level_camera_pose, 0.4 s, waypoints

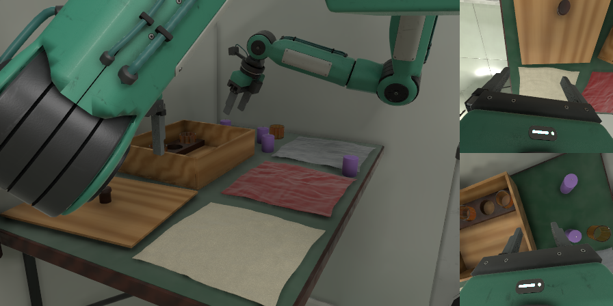R 17 245 1197, -35 90 25, 60 0 80, 62. L -163 219 653, 0 100 0, 56 0 83, 110. Base. Camera 371, 0 31 95, 100 -1 0
R504561549465590525560500580062 L459555413500600500556500583110 B500500500

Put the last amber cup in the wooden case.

R522561562467590527563500577062
